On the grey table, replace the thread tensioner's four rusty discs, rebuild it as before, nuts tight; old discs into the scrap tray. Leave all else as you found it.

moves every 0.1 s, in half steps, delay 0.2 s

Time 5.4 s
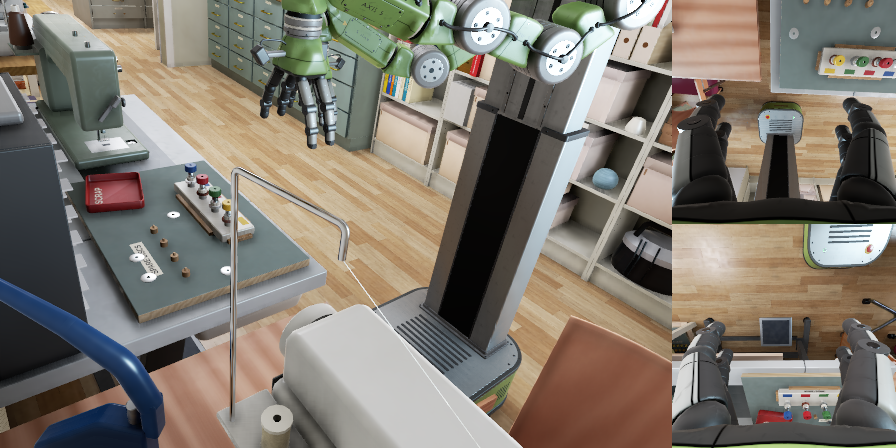C531 R497610573500600500562500421126t518426647i518574647m482574647r482426647e570573578 L493578458500600500438500579126t518574647i518426647m482426647r482574647e565531480

R503498499 L504498499
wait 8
L506500500
R501498498500506500500t500506500i500494500m500494500r500506500 L517504499
R497498497500514500500t500512500i500489500m500489500r500511500 L533508496500498500500
R491498495502526501500t500511500i500489500m500489500r500511500e486496498 L555514486500494500500
R486498491501536503500t500509499i500490499m500490499r500510499 L571520475500490500500
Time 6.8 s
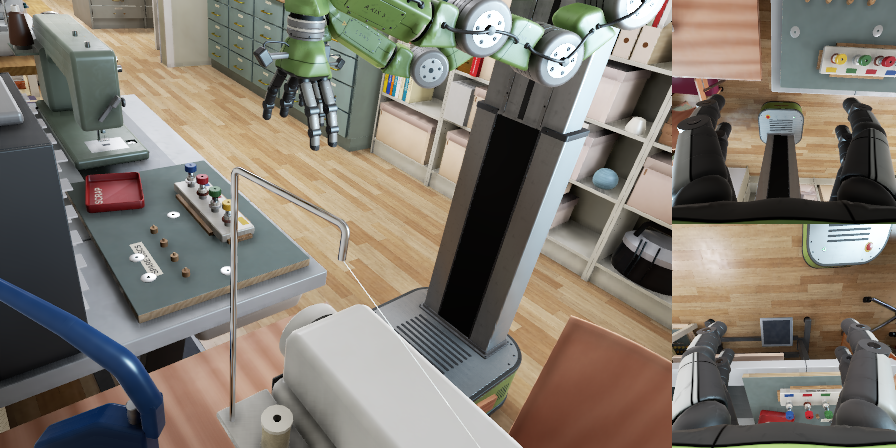C531 R497610572500600500559500419124t518430647i518570647m482570647r482430647e570574578 L495579458500600500438500579126t518574647i518426647m482426647r482574647e566532480

R485498489499540502500t500506500i500489500m500489500r500511500 L581522465500488500500
R485498487499540502500t500505500i500489500m500489500r500511500 L583522457500486500500
R483498486500538500500t500505500i500488500m500488500r500512500 L585520452501484498500
R483498486499538502500t500507500i500489500m500489500r500511500 L586520450501482498500
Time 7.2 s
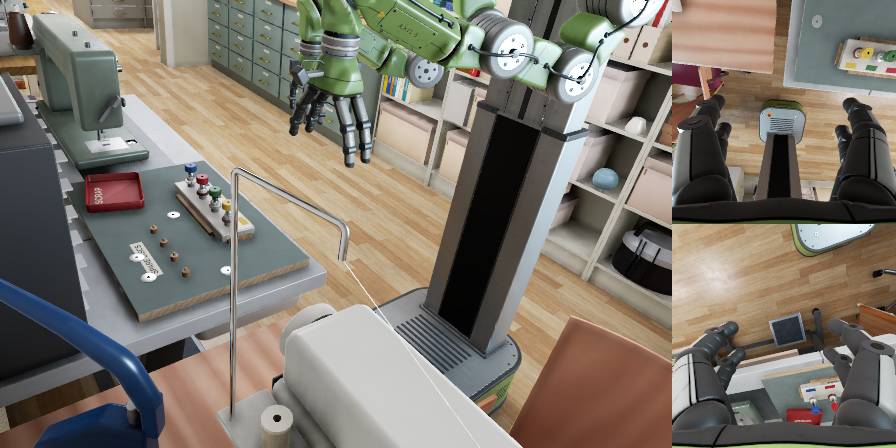C531 R493610570500600500532500405095t518443647i518554647m482554647r482446647e565575578 L512584451499600500431500573126t518574647i518426647m482426647r482574647e582542479

R483498486499540502500t500508500i500489500m500489500r500511500 L584520449501480498500
R483498486499540502500t500508500i500488500m500488500r500512500 L584516449501480498500
R484498484499540502500t500509500i500488500m500488500r500512500 L584514449501480498500
R486498485499540502500t500509500i500488500m500488500r500512500 L584514449501480498500
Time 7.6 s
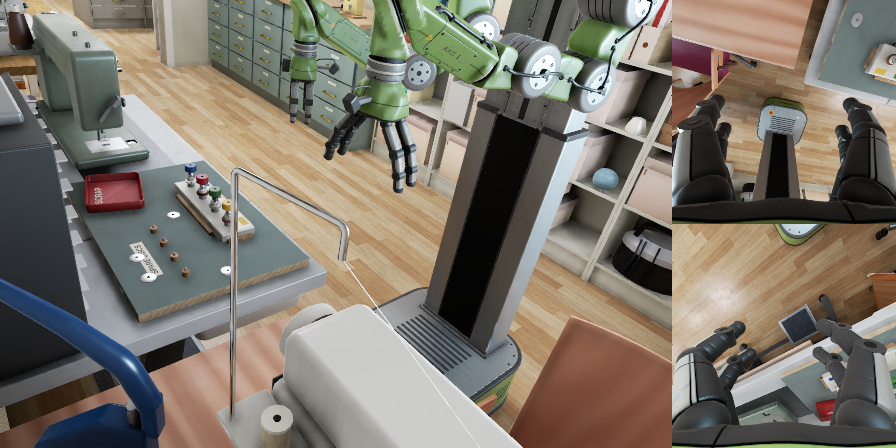C531 R489610567499600500502500400072t518452647i518540647m482540647r482460647e560576577 L530588440499600500422499562126t518574647i518426647m482426647r482574647e595547477

R488496484499540502500t500509500i500488500m500488500r500512500 L584512449501478498500
R487494481501540503500t500511500i500495500m500495500r500505500 L584512449501478498500
R489496482501540503500t500512500i500494500m500494500r500506500 L583510451499476497500e539522491
R489496482499540502500t500512500 L585508452499476497500e536522493
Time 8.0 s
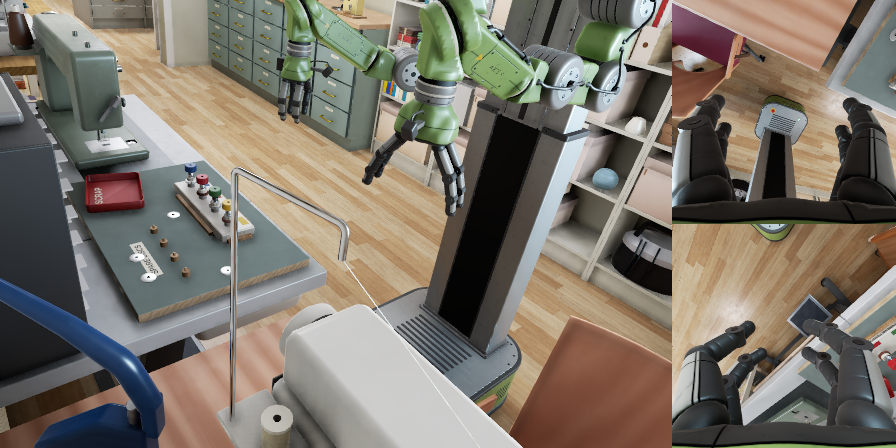C531 R486610564498600501475500403050t518462647i518528647m482528647r482472647e558577576 L546590430499600500414499550126t518574647i518426647m482426647r482574647e603549476

R492496480499538502500t500505499i500490498m500490498r500510498 L584506454500476500500e536514493
R492494480501538504500t500518493i500471488m500471488r500529488e493498496 L584504454500476500500e532514491
R494494479501540504500t500502500i500498500m500498500r500502500e497496497 L588504457501476498500e530514491
R497494478501540503500t500499502i500509503m500509503r500491503 L587504459501474498500e530506493
